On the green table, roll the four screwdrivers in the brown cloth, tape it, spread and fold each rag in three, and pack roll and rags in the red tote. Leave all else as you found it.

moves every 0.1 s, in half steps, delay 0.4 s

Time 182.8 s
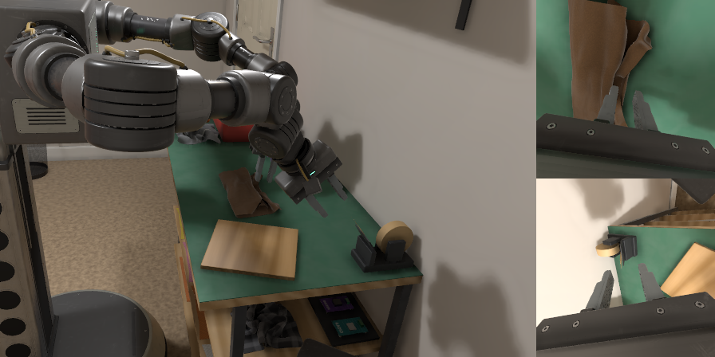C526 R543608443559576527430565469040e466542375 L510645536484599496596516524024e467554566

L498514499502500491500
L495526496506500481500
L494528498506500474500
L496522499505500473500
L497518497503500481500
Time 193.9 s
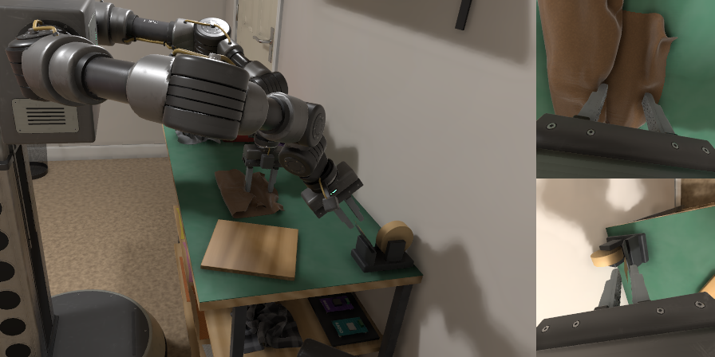C526 R558624456562577518426564479015e485545394 L507652535494600498597507525055e468559572

hold
R497498500
R496494499
R493490499
R491488498
R490484499
R490482499
R490484499
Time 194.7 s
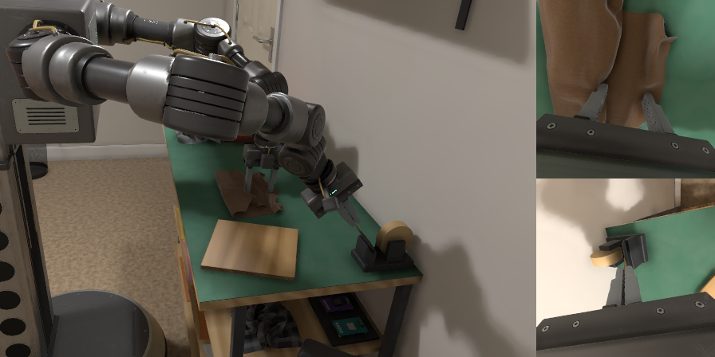C526 R558624455561577518426564479001e485545394 L507652535494600498597507525055e468559572

hold
hold
R496488502
hold
hold
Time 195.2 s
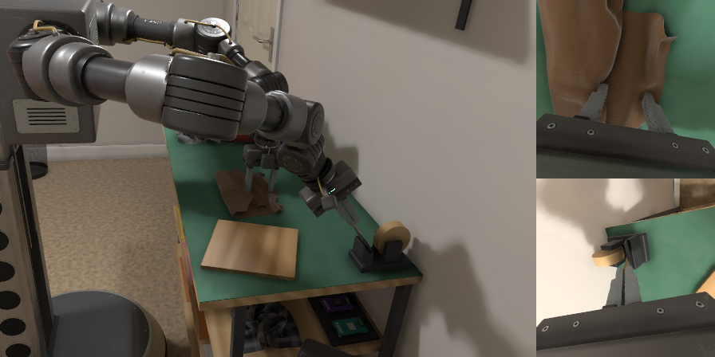C526 R557624455561577518426564479001e484545393 L507652535493600498597507525055e468558572

R494498500501500496500
R494506500501500493500
R491512498502500491500
R491516498503500490500
R488516498505500488500
